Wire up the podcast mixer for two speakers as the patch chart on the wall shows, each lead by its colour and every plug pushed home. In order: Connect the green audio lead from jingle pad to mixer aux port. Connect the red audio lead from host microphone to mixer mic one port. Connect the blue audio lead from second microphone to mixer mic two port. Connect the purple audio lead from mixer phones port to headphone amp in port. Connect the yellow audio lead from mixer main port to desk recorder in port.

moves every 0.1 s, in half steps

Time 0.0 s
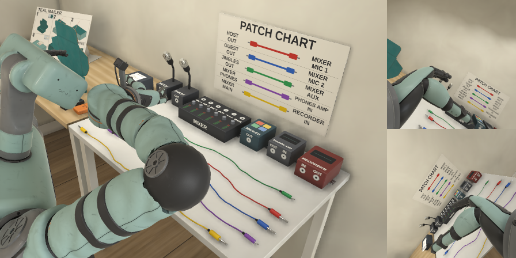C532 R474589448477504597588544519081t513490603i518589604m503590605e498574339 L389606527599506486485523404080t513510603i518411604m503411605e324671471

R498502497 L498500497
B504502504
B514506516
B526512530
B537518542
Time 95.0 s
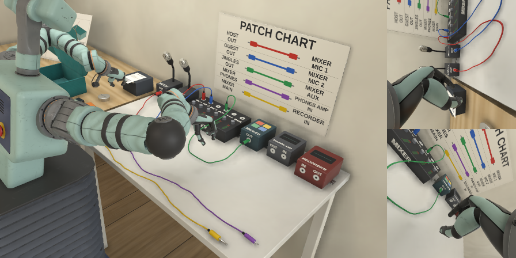C532 R519657489526596489582484555016t513519605i513559606m505537562e488603404 L423657593485583554405503468015t513480604i513442606m505463562e349607604

B498495500
B494485500
B489475500
B485466500
B481457500
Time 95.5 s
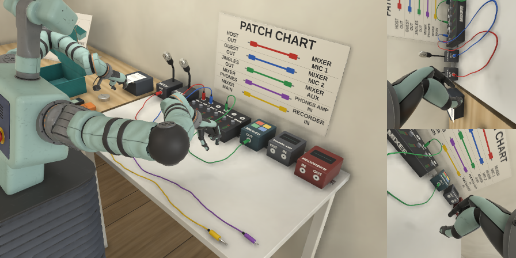C532 R522657479526596488582484555016t513519605i513559606m505537562e492602393 L427657583485583554405503468015t513480604i513442606m505463562e353607593

B478450500
B476445500
B475443500
B475440501
B475440501
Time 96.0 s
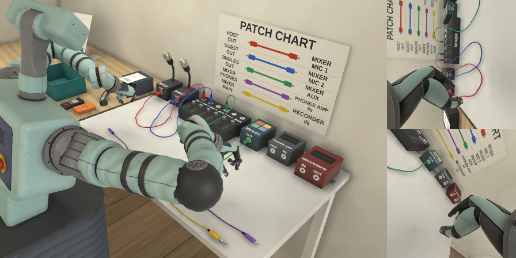C532 R536658448525596488582485555016t513519605i513559606m505537562e504602363 L441657552484583554405502468015t513480604i513442606m505463562e363607563

B475444500
B477449500
B480455500
B483462500
B485471499
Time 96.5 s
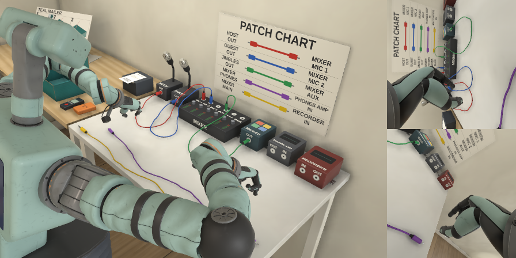C532 R545656420526596489582484556016t513519605i513559606m505537562e516603337 L449655524484582554406504467015t513480604i513442606m505463562e373607536

B488481500
B493492500
hold
hold
hold
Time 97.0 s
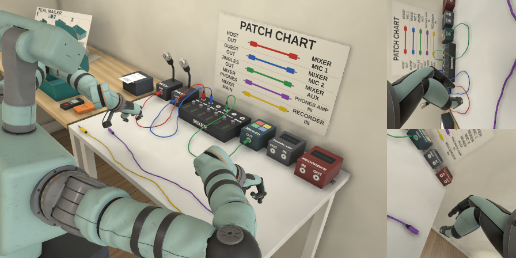C532 R546656415526596489582484555016t513519605i513559606m505537562e518606332 L450656518484583554406503467015t513480604i513442606m505463562e375609530

hold
L500500496502500499500
L498500497
hold
hold
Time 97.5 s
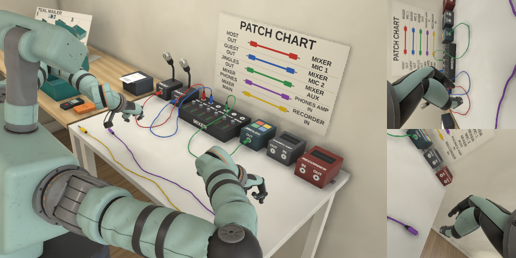C532 R547657415526596489582484555016t513519605i513559606m505537562e518605332 L451657519485583554406504467015t513480604i513442606m505463562e375609530

hold
R497512499495498498500t500502500i500498500 L483512514500496500500t500499500i500501500
R497526499491496496500 L466526533500490500500
R496536500484494493500 L449538549502484499500
R495544503479492491500 L440546561501482497500
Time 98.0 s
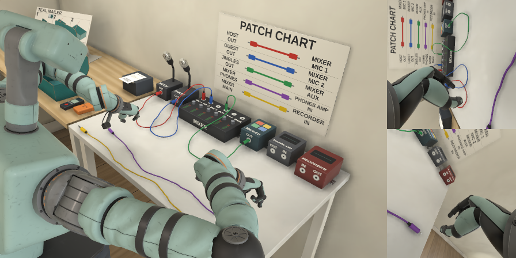C532 R547661415529594483580486559013t513521605i513558606m505537562e520610335 L445661526481582553408504461014t513479604i513442606m505463562e368611530

R495550503479492491500 L436548566499480498500
R497550502479492491500 L434548566500480500500
R498550501479492491500 L436550566502480499500
R498548501479494491500 L438548562502480499500
R496540500483494494500 L447540552502484499500
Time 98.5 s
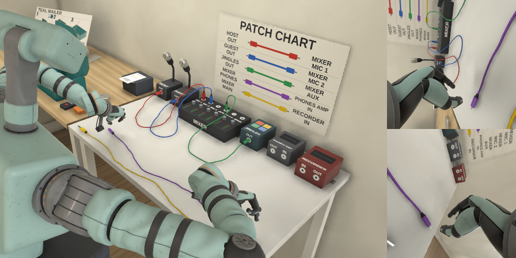C532 R547675415539586467574492567013t513521605i513557606m505537562e524622342 L427675544472583549417505444014t513479604i513442606m505463562e352613528

R497530499488496495500 L461530540500488500500
R497518499494498497500 L478516519e495494498
L493504504
L499500498502500499500
hold
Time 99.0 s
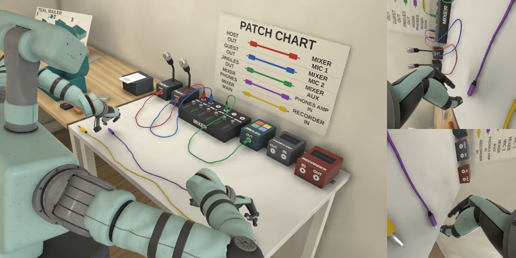C532 R547679415541583462573495569013t513521605i513557606m505537562e524625344 L421679549470583547420505440014t513479604i513442606m505463562e349613527

R499500498
hold
hold
R500502500 L500502500
L500504500
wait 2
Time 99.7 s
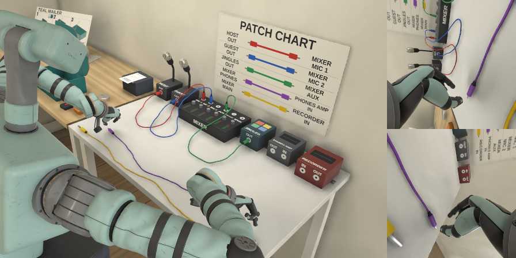C532 R547679416541583463573495569013t513521605i513557606m505537562e524626344 L422679549470583547420505440014t513479604i513442606m505463562e349613527

hold
R498522497 L498520497
R500538496 L499536494
R500536496 L499534494
R498528497 L498528497
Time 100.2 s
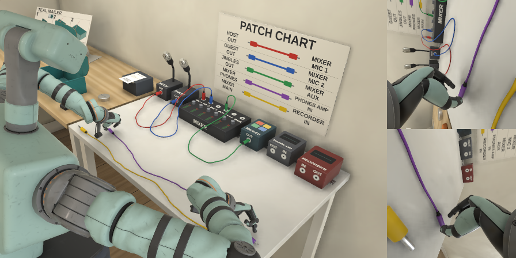C532 R547685415541583462573495569013t513521605i513557606m505537562e524629344 L422685549470583547420505440014t513479604i513442606m505463562e350616528

R499524498 L499524498
R497524499 L499522498
L499514498
R499508498
Rt502499500 L497506499
